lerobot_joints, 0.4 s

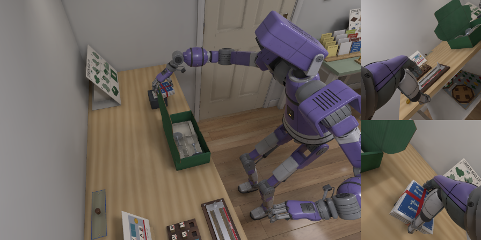R joints 73 61 -39 61 75 -56 -25, 584 -516 925, 2 -12 -99, 98 20 -1, 96, tips 15 -13 123, 21 109 123, 4 107 124, -12 108 120. L joints -14 31 53 123 88 -59 -40, 336 411 944, 39 -13 -91, -86 28 -42, 65, tips 15 -7 124, 21 -87 125, 4 -87 126, -13 -88 122. Torso joints 447. Base. Camera 771 650 1820, -17 -68 -71, -96 26 -2
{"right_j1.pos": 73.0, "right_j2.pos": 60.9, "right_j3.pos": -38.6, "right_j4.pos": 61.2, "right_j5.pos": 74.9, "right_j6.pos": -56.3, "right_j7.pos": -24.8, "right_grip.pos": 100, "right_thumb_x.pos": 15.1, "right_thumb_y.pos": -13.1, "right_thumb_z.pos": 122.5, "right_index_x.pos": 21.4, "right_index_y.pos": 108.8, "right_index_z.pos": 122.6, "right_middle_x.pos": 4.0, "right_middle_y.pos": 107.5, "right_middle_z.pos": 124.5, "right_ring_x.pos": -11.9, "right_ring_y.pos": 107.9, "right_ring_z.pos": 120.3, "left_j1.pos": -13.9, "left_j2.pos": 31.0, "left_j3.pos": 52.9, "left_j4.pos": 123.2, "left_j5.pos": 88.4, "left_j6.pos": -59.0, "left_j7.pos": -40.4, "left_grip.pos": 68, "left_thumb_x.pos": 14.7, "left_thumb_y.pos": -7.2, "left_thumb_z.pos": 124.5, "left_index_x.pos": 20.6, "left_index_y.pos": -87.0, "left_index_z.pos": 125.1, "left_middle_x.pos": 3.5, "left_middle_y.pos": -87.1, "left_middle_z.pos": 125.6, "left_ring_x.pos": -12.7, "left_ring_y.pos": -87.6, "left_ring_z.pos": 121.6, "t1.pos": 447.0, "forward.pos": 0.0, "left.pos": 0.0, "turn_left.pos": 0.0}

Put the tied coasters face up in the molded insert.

{"right_j1.pos": 73.3, "right_j2.pos": 60.9, "right_j3.pos": -38.6, "right_j4.pos": 61.0, "right_j5.pos": 74.9, "right_j6.pos": -56.5, "right_j7.pos": -25.0, "right_grip.pos": 95, "right_thumb_x.pos": 14.7, "right_thumb_y.pos": 25.9, "right_thumb_z.pos": 126.0, "right_index_x.pos": 21.2, "right_index_y.pos": 87.8, "right_index_z.pos": 127.6, "right_middle_x.pos": 3.1, "right_middle_y.pos": 95.2, "right_middle_z.pos": 125.8, "right_ring_x.pos": -12.2, "right_ring_y.pos": 103.5, "right_ring_z.pos": 121.7, "left_j1.pos": -13.9, "left_j2.pos": 31.0, "left_j3.pos": 52.8, "left_j4.pos": 123.3, "left_j5.pos": 88.3, "left_j6.pos": -58.9, "left_j7.pos": -40.2, "left_grip.pos": 67, "left_thumb_x.pos": 14.9, "left_thumb_y.pos": -7.5, "left_thumb_z.pos": 124.9, "left_index_x.pos": 20.6, "left_index_y.pos": -87.0, "left_index_z.pos": 125.0, "left_middle_x.pos": 3.6, "left_middle_y.pos": -87.3, "left_middle_z.pos": 125.6, "left_ring_x.pos": -12.2, "left_ring_y.pos": -87.7, "left_ring_z.pos": 121.7, "t1.pos": 447.2, "forward.pos": -3.8, "left.pos": 12.9, "turn_left.pos": 0.0}
